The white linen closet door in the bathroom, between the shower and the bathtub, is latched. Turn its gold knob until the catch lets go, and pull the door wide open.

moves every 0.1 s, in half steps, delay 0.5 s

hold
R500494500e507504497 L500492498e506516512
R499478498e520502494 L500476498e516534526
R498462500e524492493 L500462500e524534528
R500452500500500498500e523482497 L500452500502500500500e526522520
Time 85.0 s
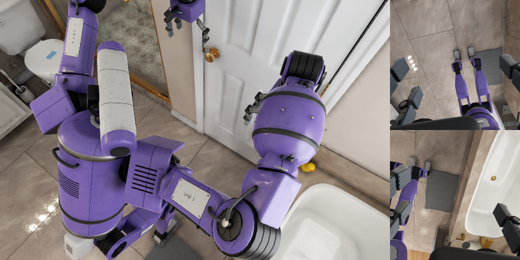C561 R555660338500600500581500441128e522620263 L492663440500600500581500441128e410620444

R500454500500500500500e521478499 L498456500e526514512
R500464500e520476501 L500466500500500500500e519506506
R501482502e518486502 L501484502e511502505
R503498503e512498503 L503500505498500501500
hold
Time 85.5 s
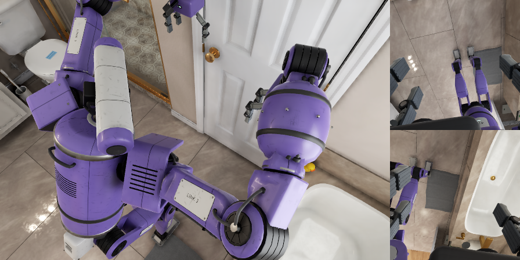C561 R555654338500600501581500441128e526619263 L492656439500600500581500441128e413625448

R500500500
R498496500500500500500
L499498498
R501504506500500500470e498496501 L498502500500500500460
R504516517504498499500e491488502 L500504500499500498460e492496500
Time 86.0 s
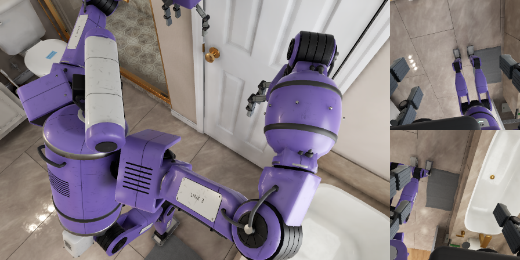C561 R555648338500600500581500441128e530615263 L492651440500600500581500441128e418627450

R505530538509496496500e497492505 L498508500497500497460e483494502
R504544561514492493500e516508512 L493512496497500495500e474496506
R503560583517490490500 L488518497496498493460e467500509
R502570599521488488500e553548527 L487520495494498492460e461504509
R499568600524490487500e562568533 L486520497494498492460e463506510
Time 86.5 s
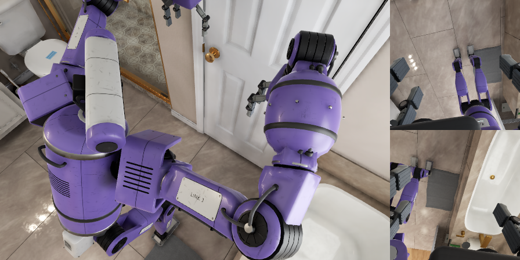C561 R556648339500600501581500441128e530615263 L492651440500600500581500441128e418627450

R497560592522492487500e573594540 L487518495496498493460e468504507
R495554585520492486500e578616553 L487514493495500495460e469502503
R491554592520492484500e568616563 L487514493493500494460
R484562603523492483500 L483518494493498494460
R478562612523492481500 L481518495493498494460
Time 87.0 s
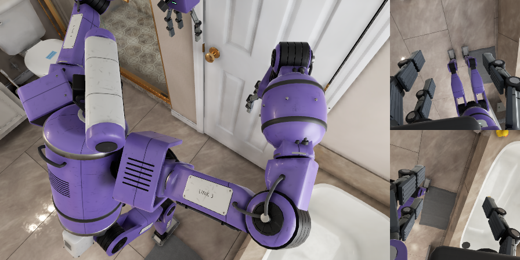C561 R556664359508599515586501448098e537620268 L490655439506600496581493442086e410626452

R474562611523494479500 L479518495493498494460
R471562608526496477500 L479518493495498497469
R467560607526496475500 L479518491495498497500
R463558606526496475500 L479516491493498496500
R459558607526496475500 L477516493493498496500
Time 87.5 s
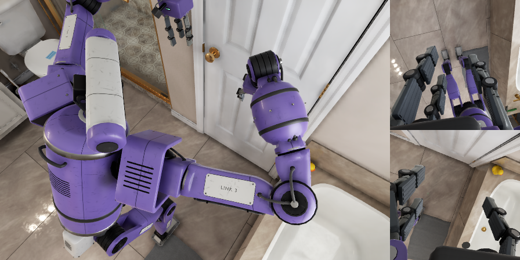C561 R554680385520592534589498454098e556649284 L486660437512599491582485444039e401628454

R455556605526498475500 L477516493494498499500
R452554600526498475500 L478516491494500499500
R451552595527498473500 L477516493494500499500
R449552595527498473500e461578581 L477516493494498499500
R447554595527498471500e451576577 L476516490494498499500
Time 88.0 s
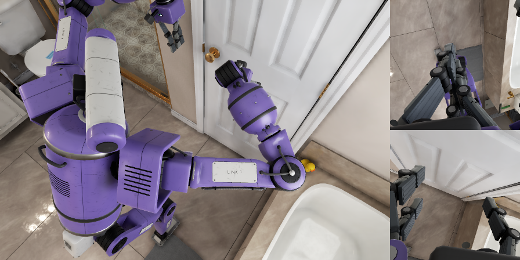C561 R545696415537575554589488456098e561671308 L480665435516598485582479447000e392632455

R443556594529498472500e442576573 L476514490495498497500
R439558593530498470500e435574569 L476514490495498497500
R437558592530498468500e429568568 L474518490494498499500
R439556584530498468500e426560561 L473516492494498499500
R442554575527496471500e428550555 L477516493494498499500e470514497
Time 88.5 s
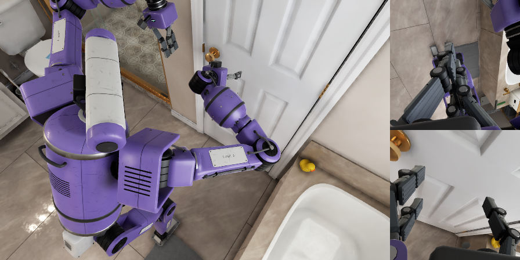C561 R533709439550553569586479454098e554694332 L474669433517597481582475449000e384636456

R454544555522496476500e443534540 L483512492494498499500
R471530534514496483500 L489508493496498499500
R488516516
hold
L500500500
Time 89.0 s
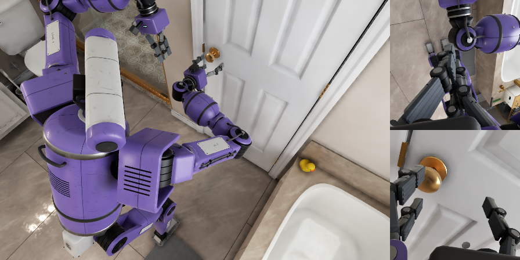C561 R515725467559512580578469446098e535713352 L467674430520595476583470452000e375638455

hold
R502502500
hold
hold
R502502500
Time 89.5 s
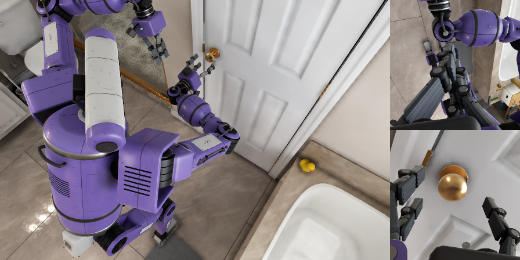C561 R509730474558499581576466445098e526718359 L465675429521594475583469454000e371639454

hold
R502500500
hold
hold
hold
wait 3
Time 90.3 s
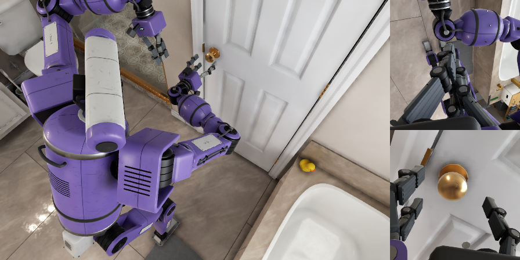C561 R509730474558500581576466445098e526718359 L465675429521594475583469454000e371639454

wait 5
R511500515500500498460
R521500532500500498460
R527500541500500500460
R525502541
R520500529e498486516
R512498517500500500460
R506500508500500500460
R500500502500500502460
R500498500500500500460
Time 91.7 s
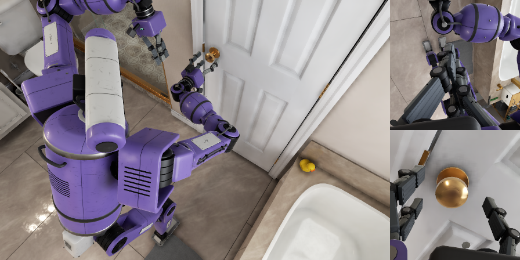C561 R513730479558499581576465445098e525717361 L465675429521594475583469454000e371639454

R500500500500500500460
R500500500500500500460
R500500498500500500490
R500500498500500500490
R500500498500500500490
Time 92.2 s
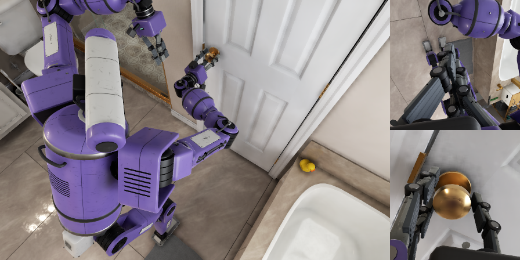C561 R516730484558499581576466445058e524715364 L465675429521594475583469454000e371639454

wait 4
R500502500515500522500
R500502500533500545500e486526489
R500502500545500562500
R500502500551500571500e475538482
R500502500545500562500
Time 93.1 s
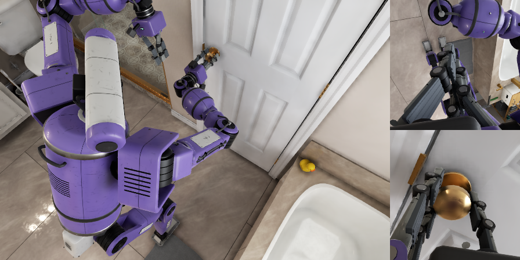C561 R516730484558499581576466445046e524715364 L465675429521594475583469454000e371639454

R498502500534500547500
R496502493518498527500
R490500483506496510500e510506482
R480500464501490502500e524506469
R468500445500486500500e530510451
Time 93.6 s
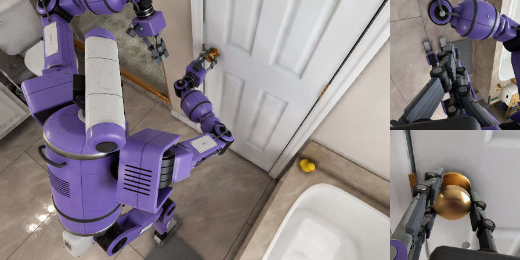C561 R516730484559499581578525443046e520722361 L465675429521594475583469454000e371639454

R460500425497482493500e538510435
R458500414493480488500e546504426
R459500404490478481500e551496422 L499502496498500500500
R460500398489478477500e554486418 L496502491
R465500395490478473500e554478418 L495502487497498497500
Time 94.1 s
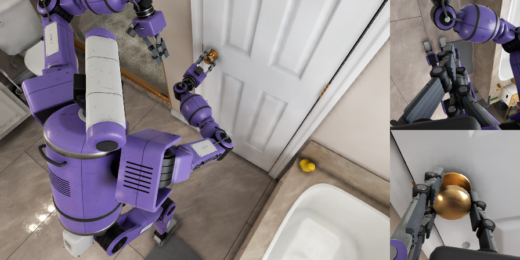C561 R513730479555499583575544451046e520726356 L465676429521594474583469454000e371639454

R469500396490478471500e552470420 L495502485497498497500
R475500398491478469500e550464419 L495504485495498497500
R478500398491480469500e546456418 L499504485495498497500
R483500397493480468500e542450417 L501506486494500499500
R487500396495478468500e539442413 L505506487494500499500
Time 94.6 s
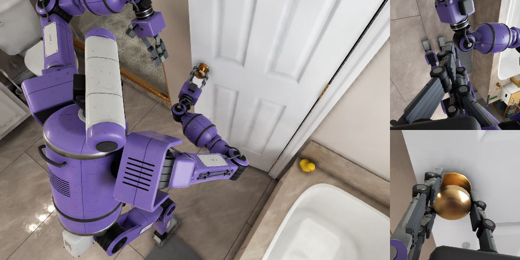C561 R502730454537499593589528465046e533726335 L464676428522594473583468454000e370639454

R492500393495478468500e535434410 L511508488495498497500
R496500392495478468500e530424406 L517508490495498497500
R501500389497478469500e524412407 L523508489493500496500
R505500388499478471500e518402412 L531510489493500496500
R512500388499478477500e509396416 L536510486493498496500
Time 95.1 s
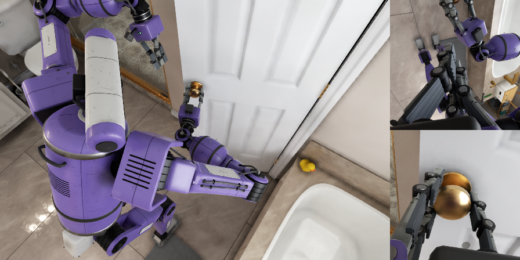C561 R496730426516498599599498484046e546715312 L464677424524592469583464457000e367640454

R518500389500478484500e501394426 L541510481493498496500
R523502390500480490500e497394442 L547508474493498496500
R527502391501480496500 L551508467491500494500
R531502394500478498500 L553508459489500493500
R534502399499478498500 L550506454489498493500
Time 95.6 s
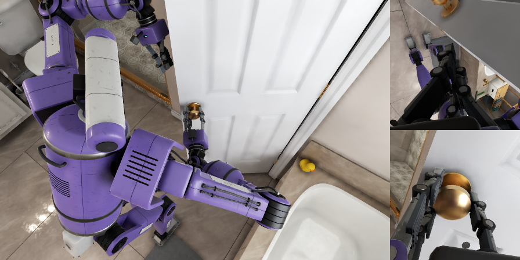C561 R495730396493498600596471506046e554692287 L470679421528589464582458460000e371642455

R533502413499482498500 L543504455489498493500
R528502431500486498500 L534502459491500496500
R519502453500492498500 L523502471493500496500
R513502472500496498500 L514502483
R505502487 L504500493
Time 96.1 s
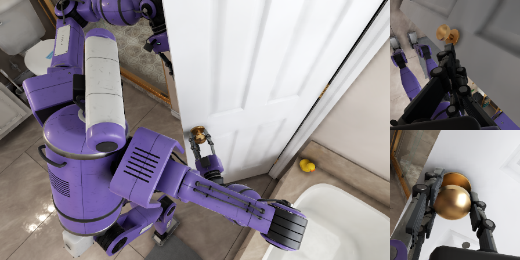C561 R502730366471498596590466526046e553664271 L483682412532584456580451465000e382646458

R501502496500500500500
L500500500
Le498496500
hold
hold
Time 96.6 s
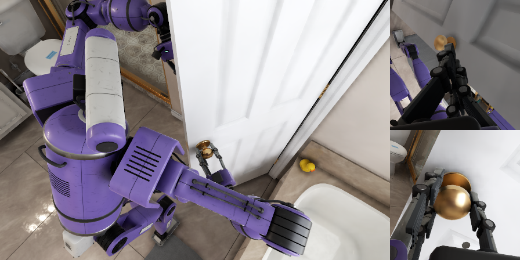C561 R508730352461499592587466536046e550653268 L491682404535580451579447468000e390650459

hold
hold
R500500500500500500500
hold
hold
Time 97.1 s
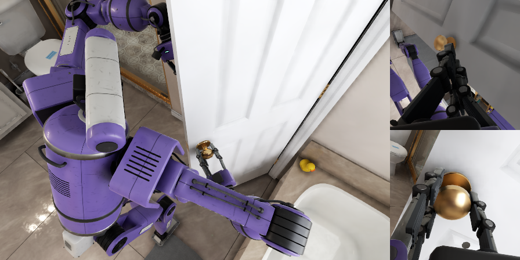C561 R508730351461499592587467536046e550653268 L491682404535580451579447469000e390649459

hold
hold
R500500500500500500538
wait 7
R502498492 L503500495498500500500
R505496481500502498500 L509500488496500499500
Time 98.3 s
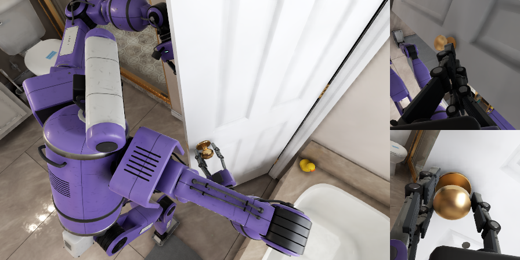C561 R508730351461499592587466536066e550653268 L491682404535580451579447469000e390649459

R504492458 L519500470495500497500
R497488432500502500500 L534502444489500493500
R485490414501504502500 L545502422485500492500
R470496415501506504500 L548500408481498492500e558514497
R463502428501506504500 L543500411483498492500
R465502449501506504500 L531500429487500493500
